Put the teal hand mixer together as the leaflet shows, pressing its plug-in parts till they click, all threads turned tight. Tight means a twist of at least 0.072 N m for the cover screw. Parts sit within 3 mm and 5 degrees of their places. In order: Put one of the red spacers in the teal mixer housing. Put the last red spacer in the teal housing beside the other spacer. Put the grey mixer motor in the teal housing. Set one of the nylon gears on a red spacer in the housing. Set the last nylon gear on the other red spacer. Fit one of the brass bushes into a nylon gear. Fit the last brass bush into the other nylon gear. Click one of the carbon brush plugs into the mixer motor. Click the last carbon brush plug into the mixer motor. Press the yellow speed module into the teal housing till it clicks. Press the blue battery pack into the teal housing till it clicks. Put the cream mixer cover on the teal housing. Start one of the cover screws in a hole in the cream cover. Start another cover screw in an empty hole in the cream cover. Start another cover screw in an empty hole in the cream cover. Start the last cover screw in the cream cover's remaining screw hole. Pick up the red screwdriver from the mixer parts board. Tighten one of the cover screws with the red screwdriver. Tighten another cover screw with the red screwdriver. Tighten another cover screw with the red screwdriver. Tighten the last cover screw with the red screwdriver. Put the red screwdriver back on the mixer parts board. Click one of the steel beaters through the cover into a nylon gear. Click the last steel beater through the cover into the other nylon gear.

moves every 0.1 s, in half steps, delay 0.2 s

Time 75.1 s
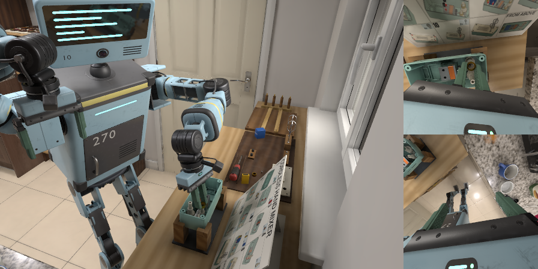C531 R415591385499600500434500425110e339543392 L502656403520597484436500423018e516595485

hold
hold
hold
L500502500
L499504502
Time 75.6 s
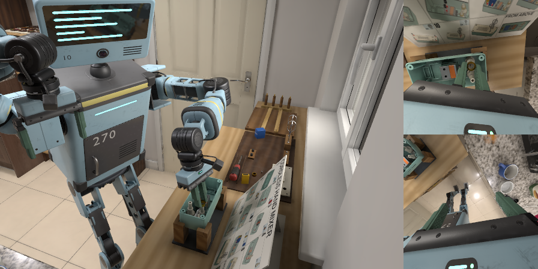C531 R415591385499600500434500425110e339543392 L502654404520597484436500423018e516594485

L499506502
L500506500
L500508500
L500510500
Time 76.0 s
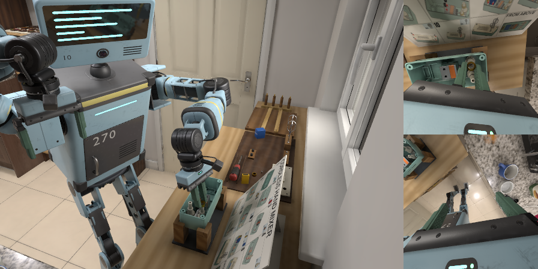C531 R415591385499600500434500425110e339543392 L502655404520597484436500423018e516595485

hold
hold
hold
L498498501
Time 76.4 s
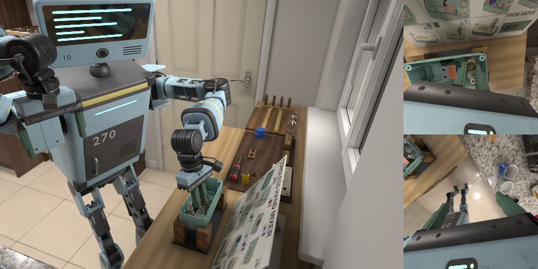C531 R415591385499600500434500425110e339543392 L502655404520596483436500423018e516595485

L498490501
hold
L500494500
hold
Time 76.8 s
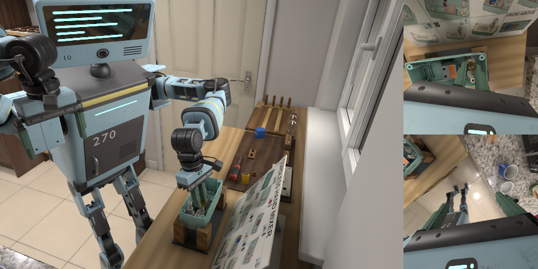C531 R415591385499600500434500425110e339543392 L502654404520597484436500423018e516595485

hold
L503502497
L505504496
L503506497
L502506499
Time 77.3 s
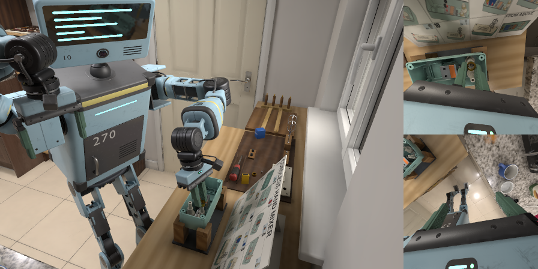C531 R415591385499600500434500425110e339543392 L502654404520597484436500423018e516594485

L500508500
L500510500
hold
hold
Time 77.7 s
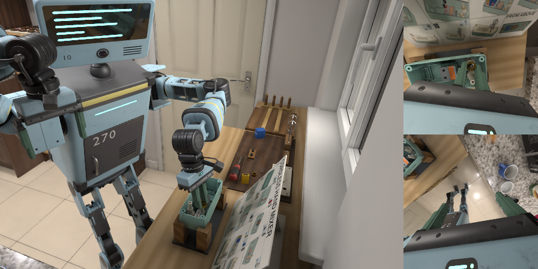C531 R415591385499600500434500425110e339543392 L502655403520597484436500423018e516595485

hold
L501488502
L499470502
L500462500
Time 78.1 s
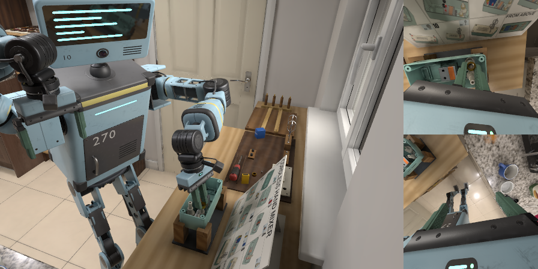C531 R415591385499600500434500425110e339543392 L502656403520597484436500423018e516595485

L498466501e497478503
L498472501e496478501
L500478500
L500488500
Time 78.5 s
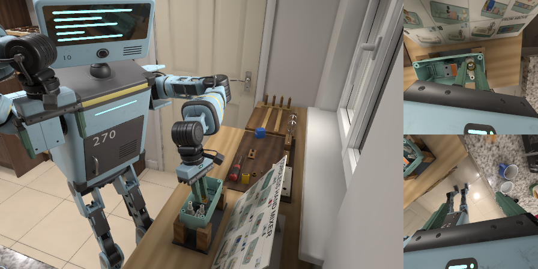C531 R415591385499600500434500425110e339543392 L502648403520597484436500423018e515592485

hold
hold
hold
L500516500
L500530500
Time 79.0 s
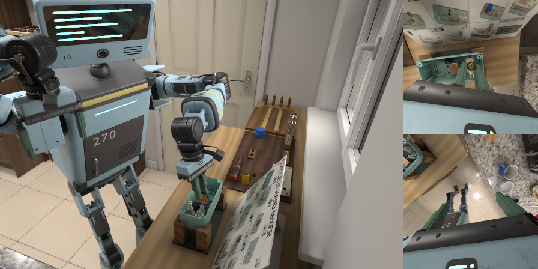C531 R415591385499600500434500425110e339543392 L502646404520597484436500423018e515589486

L500538500
L500536500
L500532500
L500524500498502501500
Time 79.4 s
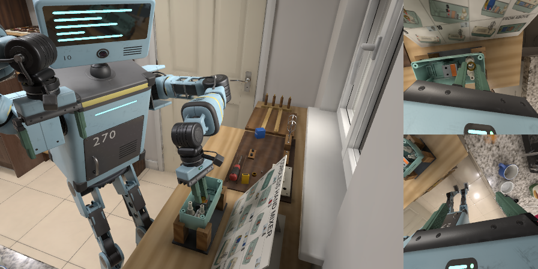C531 R415591385499600500434500425110e339543392 L502651403520597484436500423018e515592485

L498514501
L498508501500500500500
L500508500
hold
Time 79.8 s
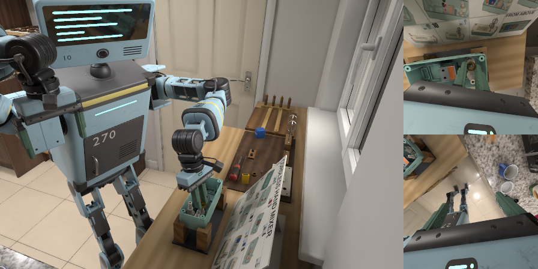C531 R415591385499600500434500425110e339543392 L502656403520597483436500423018e516595485

L501506502
L501498502
L500490500
L502488499
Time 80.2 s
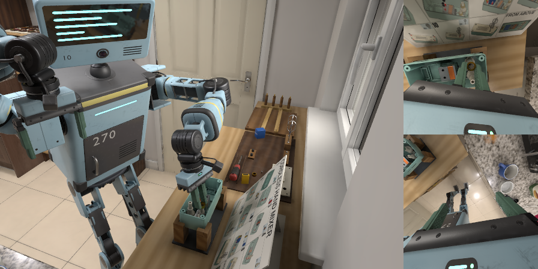C531 R415591385499600500434500425110e339543392 L502656403520597483436500423018e516595485

hold
hold
hold
L500502500
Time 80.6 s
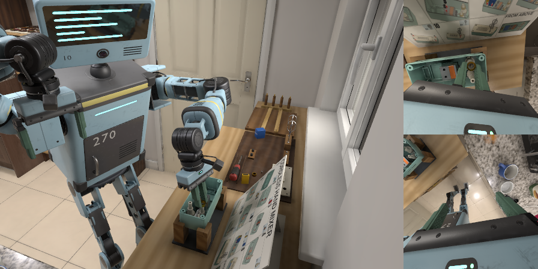C531 R415591385499600500434500425110e339543392 L502654404520597483436500423018e516594485

L501504502
L501506502
L500506500
L500508500
L500510500
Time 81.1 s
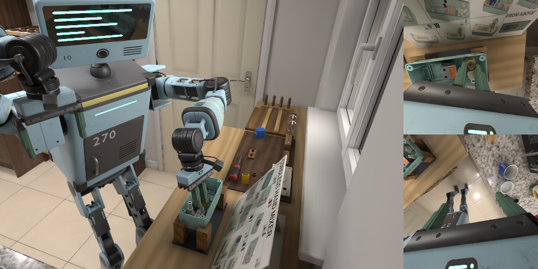C531 R415591385499600500434500425110e339543392 L502655404520597483436500423018e516594486

hold
hold
hold
L501500502
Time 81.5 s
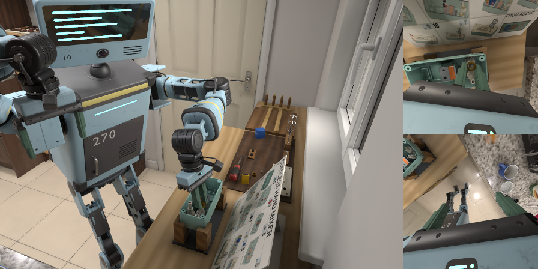C531 R415591385499600500434500425110e339543392 L502655404520596483436500423018e516595486

L501492502
hold
L500494500
L500498500
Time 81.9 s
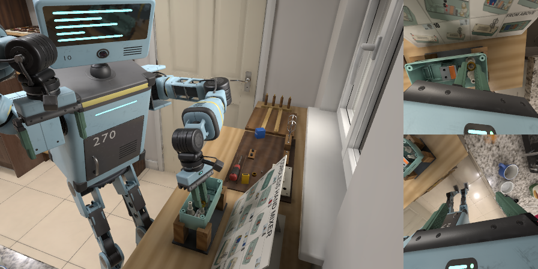C531 R415591385499600500434500425110e339543392 L502655404520597483436500423018e516594486

hold
hold
L498502499
L497504497
L499506496
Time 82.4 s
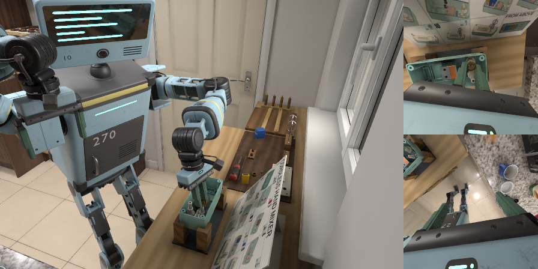C531 R415591385499600500434500425110e339543392 L502654404520597483436500423018e516594486

L499506498
L500508500
L500510500
hold
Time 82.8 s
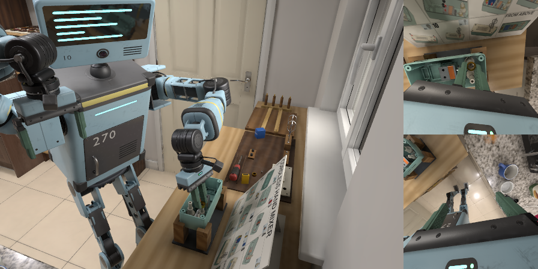C531 R415591385499600500434500425110e339543392 L502655403520597483436500423018e516595485

hold
hold
L499500502
L499492502
L500490500
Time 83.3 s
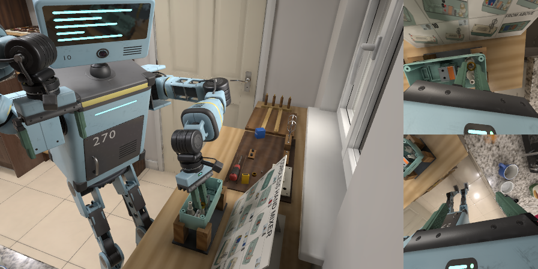C531 R415591385499600500434500425110e339543392 L502655403520596483436500423018e516595485

hold
hold
hold
L499502502
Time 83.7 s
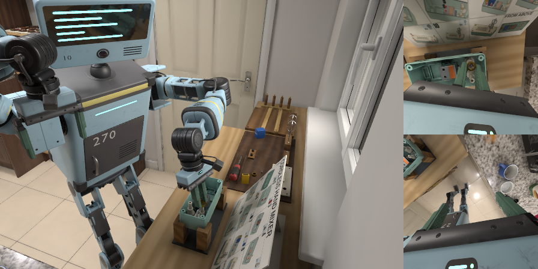C531 R415591385499600500434500425110e339543392 L502654403520597483436500423018e516594485

L497504505
L499506504
L501506502
L500508500
L500510500
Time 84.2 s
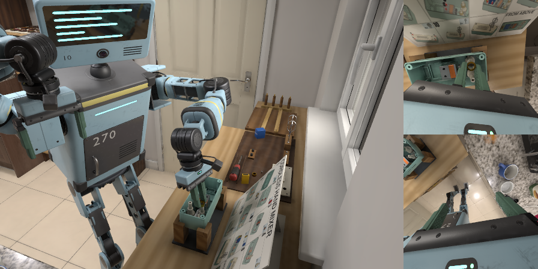C531 R415591385499600500434500425110e339543392 L501655404520597483436500423018e516594485

hold
hold
L500500500
L500492500
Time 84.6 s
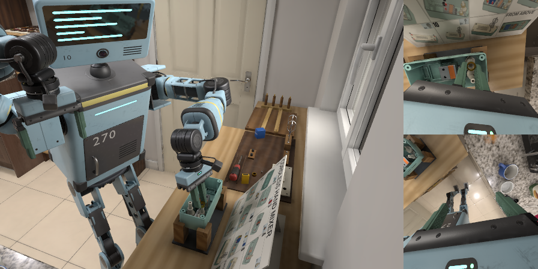C531 R415591385499600500434500425110e339543392 L502655404520596483436500423018e516595486

L500490500
hold
hold
hold
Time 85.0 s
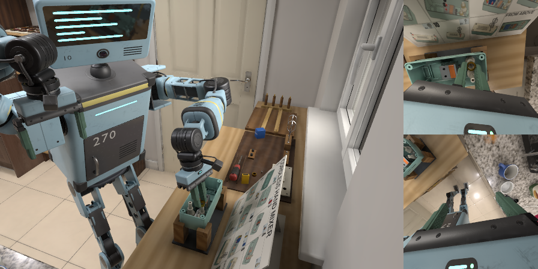C531 R415591385499600500434500425110e339543392 L502654404520597483436500423018e516594485

L503502497
L506504494
L505504494
hold
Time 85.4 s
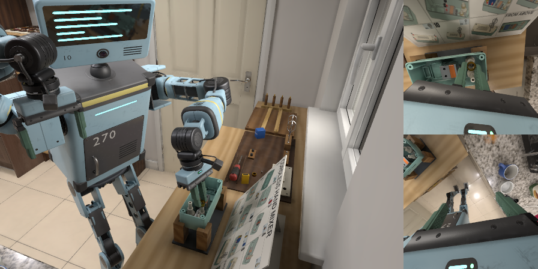C531 R415591385499600500434500425110e339543392 L502654404520597483436500423018e516594485

L500502500
L500504500
L502508499
L500510500
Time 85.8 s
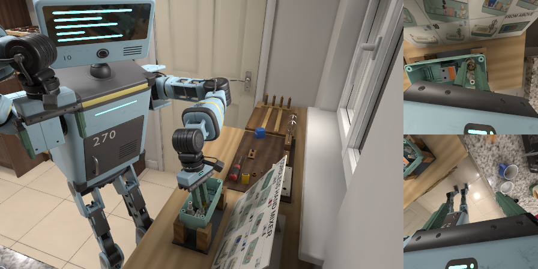C531 R415591385499600500434500425110e339543392 L502655403520597483436500423018e516595485

L500508500
hold
hold
L501498502
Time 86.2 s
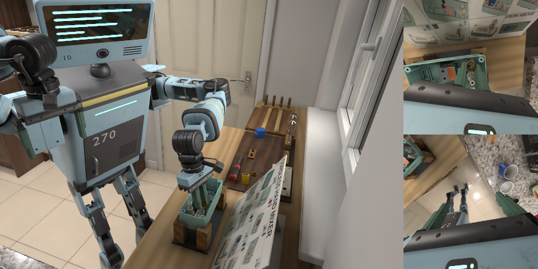C531 R415591385499600500434500425110e339543392 L502656403520596483436500423018e516595485

L501490502
L500490500
hold
hold
